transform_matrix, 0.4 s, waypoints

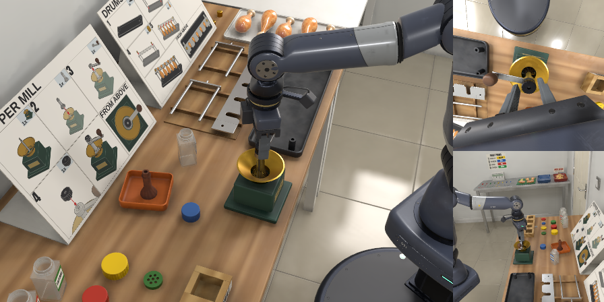R 381 -310 165, 0 0 -100, 54 84 0, 39. Camera 975 279 976, -46 -54 -70, -77 64 0
matrix: -0.843 0.539 0.002 0.381 0.539 0.843 0.000 -0.310 -0.001 0.001 -1.000 0.165; gripper: 0.039

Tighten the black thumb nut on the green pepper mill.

matrix: -0.936 0.351 0.001 0.381 0.351 0.936 0.001 -0.309 0.000 0.002 -1.000 0.165
